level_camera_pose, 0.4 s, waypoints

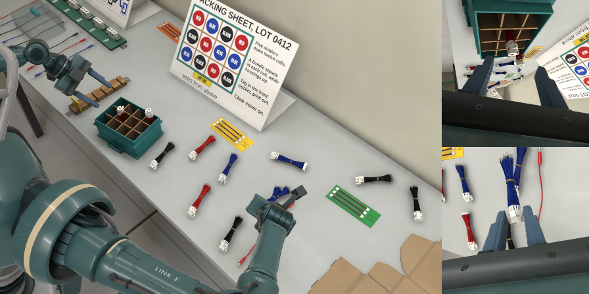R 117 1023 600, 1 81 59, 82 33 -47, 24. L -353 971 966, 71 69 -10, 46 -36 81, 60. Base. Camera 1132, 0 78 62, 100 0 0
R529756400501581559582533453024 L412743491571569490546464581060 B500500500

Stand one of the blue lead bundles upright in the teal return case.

R509747421495588548550544425014 L399743492577559523533432565060
